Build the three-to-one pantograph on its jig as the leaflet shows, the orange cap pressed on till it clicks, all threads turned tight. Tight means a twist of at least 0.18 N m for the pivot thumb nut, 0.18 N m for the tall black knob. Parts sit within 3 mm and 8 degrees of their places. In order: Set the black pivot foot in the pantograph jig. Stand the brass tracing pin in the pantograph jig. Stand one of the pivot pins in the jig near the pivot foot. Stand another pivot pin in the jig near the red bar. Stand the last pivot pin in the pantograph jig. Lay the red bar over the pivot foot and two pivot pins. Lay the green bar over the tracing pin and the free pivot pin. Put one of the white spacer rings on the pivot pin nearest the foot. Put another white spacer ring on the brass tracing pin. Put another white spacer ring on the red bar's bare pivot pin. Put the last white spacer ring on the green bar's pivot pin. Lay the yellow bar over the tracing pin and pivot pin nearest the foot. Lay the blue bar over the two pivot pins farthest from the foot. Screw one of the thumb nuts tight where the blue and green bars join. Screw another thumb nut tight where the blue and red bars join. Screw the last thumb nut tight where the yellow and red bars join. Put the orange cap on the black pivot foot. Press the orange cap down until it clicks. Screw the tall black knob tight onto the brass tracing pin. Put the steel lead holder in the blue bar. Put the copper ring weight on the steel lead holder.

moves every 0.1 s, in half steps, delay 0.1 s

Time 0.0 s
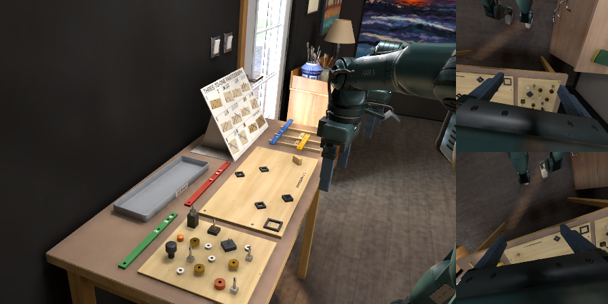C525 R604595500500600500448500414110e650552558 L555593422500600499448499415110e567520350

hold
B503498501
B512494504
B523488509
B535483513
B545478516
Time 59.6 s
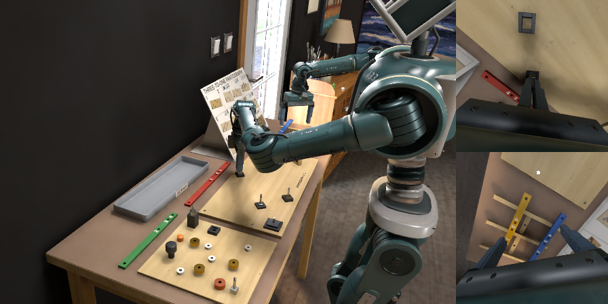C525 R571635613499600500405499470110e645567617 L513652538497600501513501401005e524598463

hold
L499510494
L496508493
L494508494
L493508493
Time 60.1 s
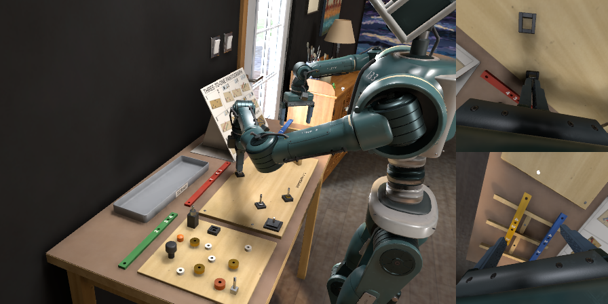C525 R571635613499600500405499470110e645567617 L513652538498600501513501401005e524598463

L490510492
L487510494
hold
L485508495
L483508496
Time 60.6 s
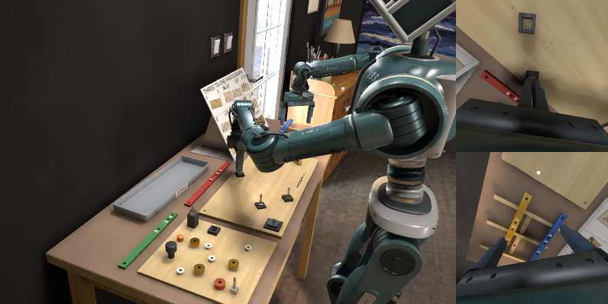C525 R572635613499600500405499470110e645567617 L513652538499600501513501401005e524598463

L486508497
L491508496
L493508497
L498508497
L500508496
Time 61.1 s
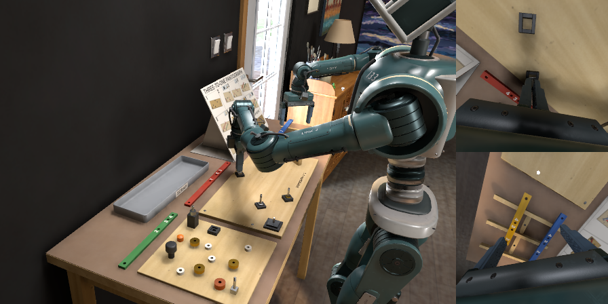C525 R571635613499600500405499470110e645567617 L513652538499600500513501401005e524598463

L502508496498500501500
hold
hold
L502510499
hold
L503508498
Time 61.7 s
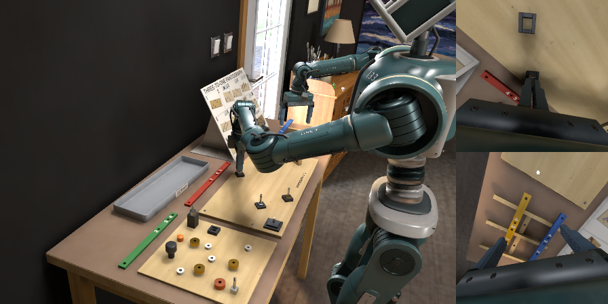C525 R571635613499600500405499470110e645567617 L513652538498600500513501401005e524598463

L504508500
L504508502
L507508503
L508508505
L510508505
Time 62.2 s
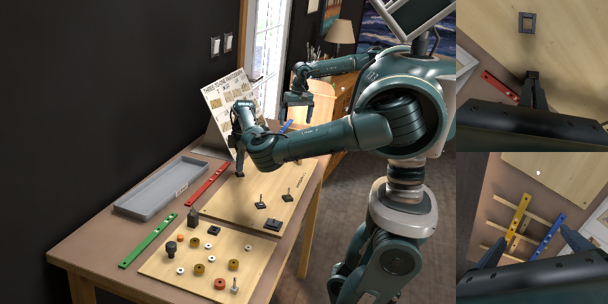C525 R571635613499600500405499470110e645567617 L513652538497600500513500401005e525598464

L512508504
L513508506
L507506503
L501506502
L500500500500500500500
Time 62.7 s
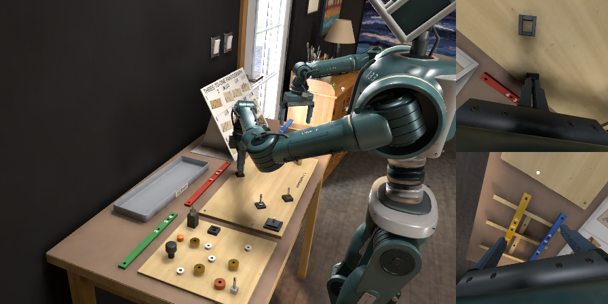C525 R571635613499600500405499470110e645567617 L514652539497600499513500401005e525599464

hold
hold
hold
hold
L500496500
L500490500
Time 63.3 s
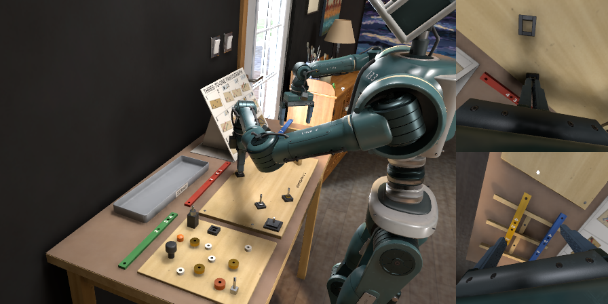C525 R571635613499600500405499470110e645567617 L514652539497600499513500401005e525599464

L500488500
L500488500
hold
hold
hold
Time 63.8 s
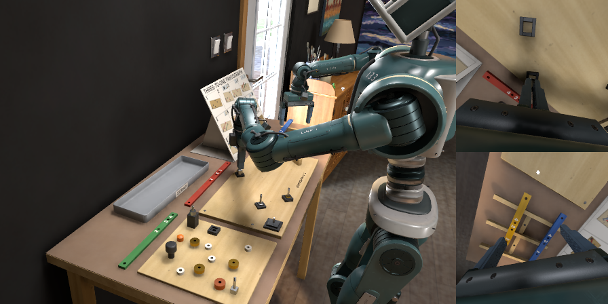C525 R571635613499600500405499470110e645567617 L514650539497600499513500401005e524598464

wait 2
L500502500
L498506501499502498500
L498510501
L500510500
L500510500
L500510500
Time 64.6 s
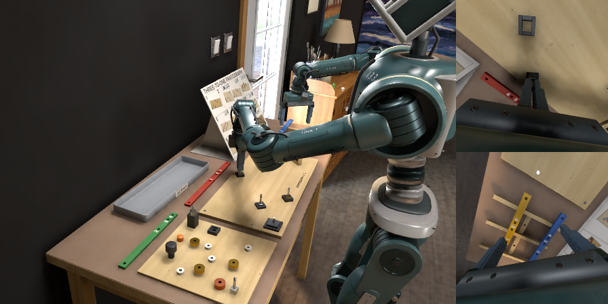C525 R571635613499600500405499470110e645567617 L514652539498600499512499401005e525598465

L500508500
L500500500
hold
hold
hold
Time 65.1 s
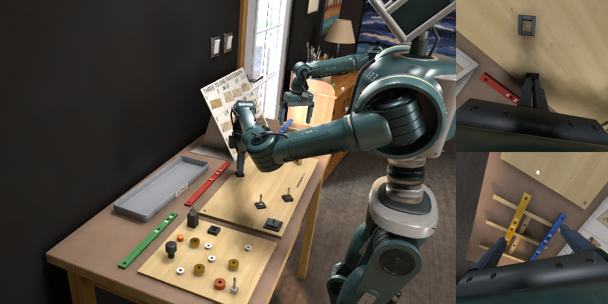C525 R571635613499600500405499470110e645567617 L514652539498600499512499401005e525599465

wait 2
L497502499
L496502498499502498500
L499502498
L503502498
L504502500
L502502503
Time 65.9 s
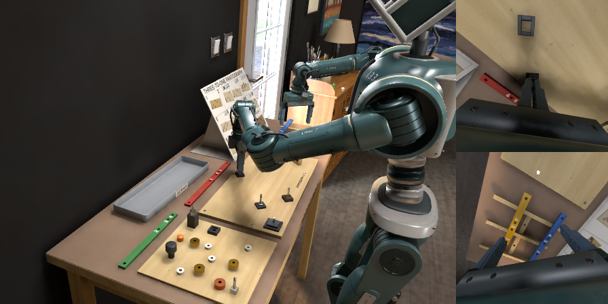C525 R571635613499600500405499470110e645567617 L514652539498600499512499401005e525599464

L498502504
L494504501500500500500
L494504499
L496504498
hold
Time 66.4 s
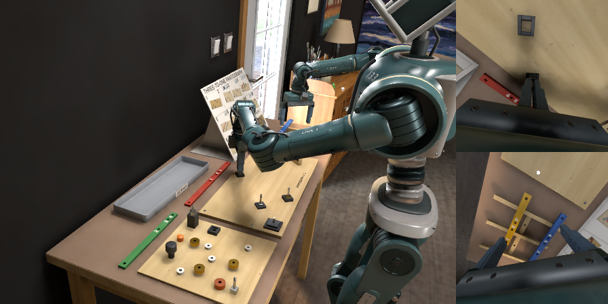C525 R571635613499600500405499470110e645567617 L514652539499600498512498401005e525598465

L500504500
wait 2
L496504498
L495502496
L500502496
L503502498
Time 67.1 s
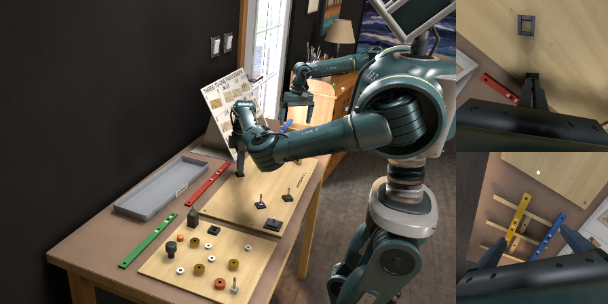C525 R571635613499600500405499470110e645567617 L514652539499600499512499401005e525599465

L506502501
L503502505
L496502505
L492502503
L492504498
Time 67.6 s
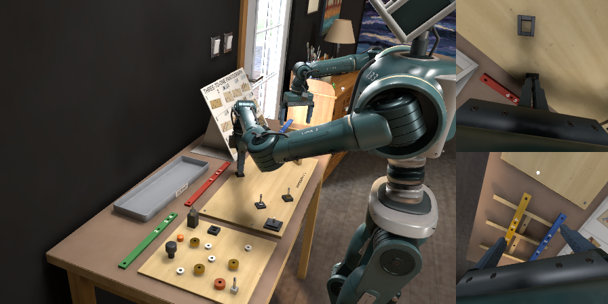C525 R571635613499600500405499470110e645567617 L514652539498600498512498401005e525598465

L495504496
L499504498
hold
hold
L497504499500488500500
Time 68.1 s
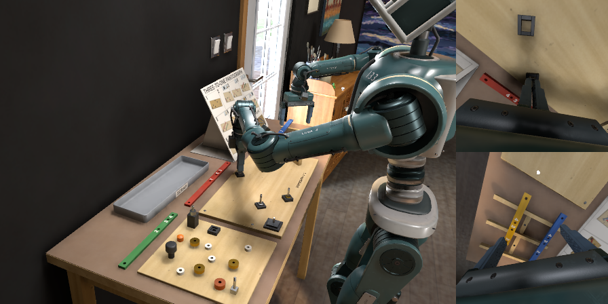C525 R571635613499600500405499470110e645567617 L514652539498600498512499401005e525599465

L496502498500478500500
L499502498500482500500
L502502499500494500500
L503502501500510500500
L502502503500522500500
